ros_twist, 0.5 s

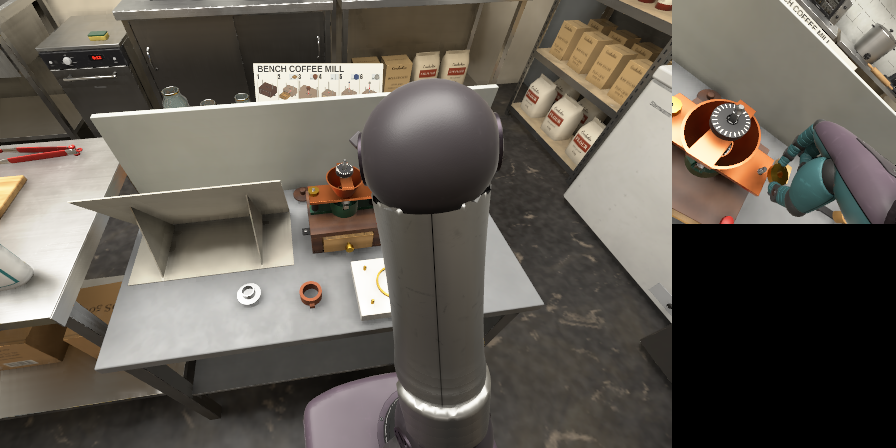R 593 -60 959, 0 0 -100, 100 2 0, 12, tips 16 26 124, 15 62 125, 7 45 63, -11 43 56, -22 42 51. Base. Head -9 50. Camera 18 142 1483, 63 -10 -77, -15 -99 0

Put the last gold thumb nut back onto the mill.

twist: {linear: {x: 0.004, y: 0.008, z: -0.031}, angular: {x: 0.01, y: -0.01, z: -0.01}}
gripper: {position: 0.000}
thumb: {thumb_x: 0.000, thumb_y: 0.000, thumb_z: 0.000}
index: {index_x: 0.000, index_y: 0.000, index_z: 0.000}
middle: {middle_x: 0.000, middle_y: 0.000, middle_z: 0.000}
ring: {ring_x: 0.000, ring_y: 0.000, ring_z: 0.000}
little: {little_x: 0.000, little_y: 0.000, little_z: 0.000}
cmd_vel: {linear: {x: 0.000, y: 0.000}, angular: {z: 0.000}}
head: {pan: 0.00, tilt: 0.00}
